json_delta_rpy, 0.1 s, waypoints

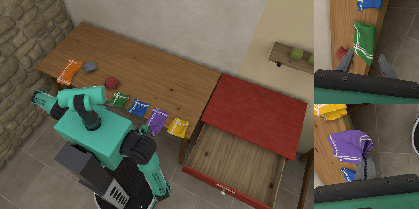R 336 -92 869, 54 0 -84, -84 0 -54, 2. L 383 262 866, 82 0 -57, -57 -2 -82, 59. Base. Camera -223 -524 2385, 45 27 -85, 47 -88 -4

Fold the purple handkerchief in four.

{"right": {"position": {"x": 22.6, "y": 0.6, "z": 21.5}, "rotation": {"roll": -0.1, "pitch": 8.8, "yaw": 0.0}, "grip": 0.03}, "left": {"position": {"x": -0.3, "y": 0.5, "z": -0.1}, "rotation": {"roll": 0.1, "pitch": 0.8, "yaw": 0.1}}, "base": {"forward": -0.4, "left": 0.4, "turn_left": 0.0}}
